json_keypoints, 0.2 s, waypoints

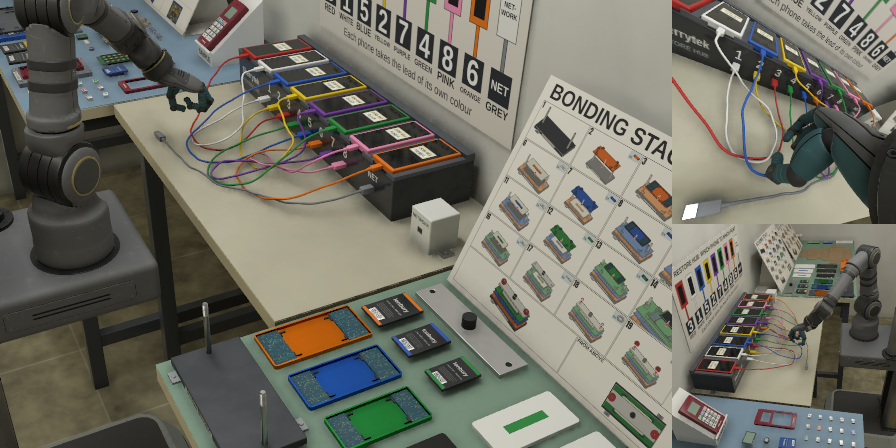R 367 255 76, 7 19 -98, 87 -50 -3, 10, tips 15 23 91, 14 56 92, 6 36 62. Base. Camera -120 -1254 802, 41 74 -54, 88 -47 2
{"arm": {"points": [358.4, 231.9, 193.3, 354.2, 262.4, 76.3, 380.6, 247.3, 75.4], "thumb": [14.6, 23.0, 90.8], "index": [14.3, 56.1, 91.6], "middle": [5.6, 36.1, 61.9]}, "base": [0.0, 0.0, 0.000]}

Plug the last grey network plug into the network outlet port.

{"arm": {"points": [340.7, 255.5, 171.8, 324.5, 283.4, 55.3, 354.3, 278.0, 53.8], "thumb": [14.7, 23.1, 90.8], "index": [14.3, 56.0, 91.6], "middle": [5.6, 36.2, 62.0]}, "base": [-0.1, -0.2, 0.000]}
